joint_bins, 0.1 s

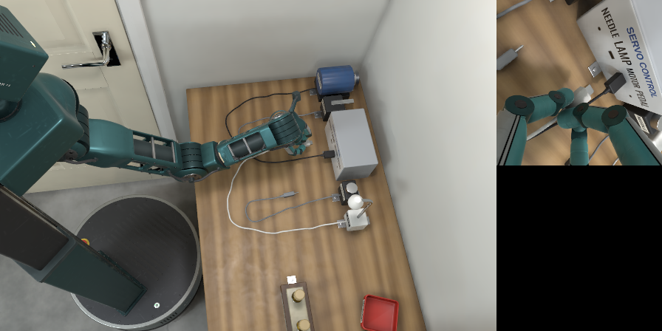R joints 43 38 86 36 -110 69, 531 -347 86, 36 -37 -86, -32 -91 26, 15, tips 0 -16 153, -14 -8 135, -14 8 153. Torso joints 583. Base. Camera -37 -530 1255, 32 21 -92, 60 -80 3

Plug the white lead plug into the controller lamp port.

127 129 121 126 133 126 57 128 130 126 127 128 127 130 126 125 128 128 128 128
